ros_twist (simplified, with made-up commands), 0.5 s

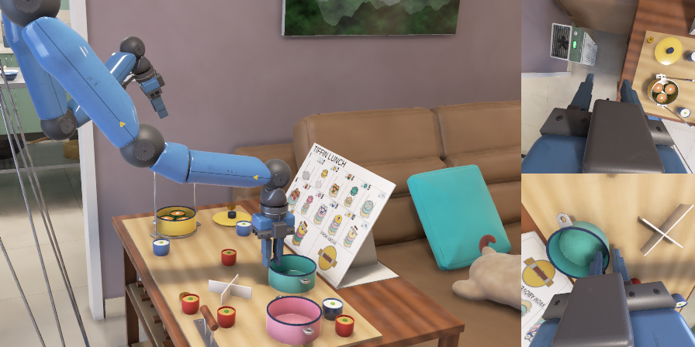R 587 -276 881, 0 0 -100, -100 3 0, 19. L 484 382 1131, 41 16 -90, 2 -99 -17, 51. Base. Camera 3 -1484 1539, 39 87 -31, 91 -40 3

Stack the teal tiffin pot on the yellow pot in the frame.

right_twist: {linear: {x: 0.000, y: 0.000, z: -0.053}, angular: {x: 0.00, y: 0.00, z: 0.02}}
right_gripper: {position: 0.019}
left_twist: {linear: {x: 0.000, y: 0.000, z: 0.000}, angular: {x: 0.00, y: 0.00, z: 0.00}}
left_gripper: {position: 0.051}
cmd_vel: {linear: {x: 0.000, y: 0.000}, angular: {z: 0.000}}
